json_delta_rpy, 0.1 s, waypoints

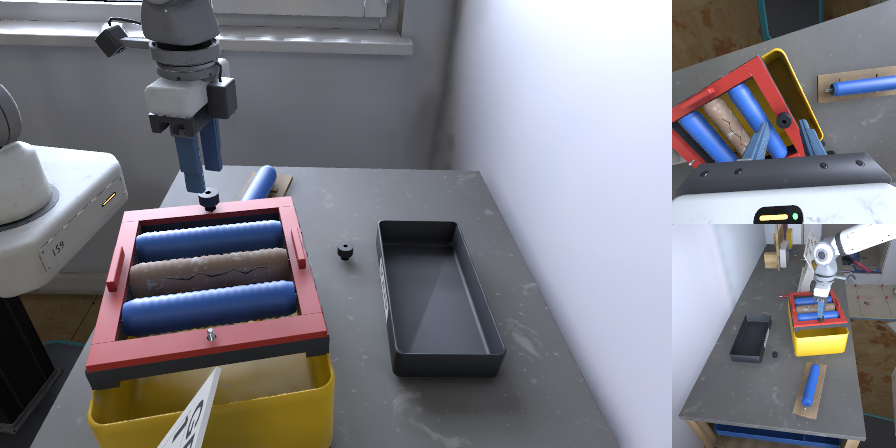R 484 -112 196, 0 1 -100, 3 100 1, 43. Camera 713 -589 482, -11 81 -58, 99 16 3

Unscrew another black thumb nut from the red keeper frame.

{"arm": {"position": {"x": 1.2, "y": -0.2, "z": -18.8}}}
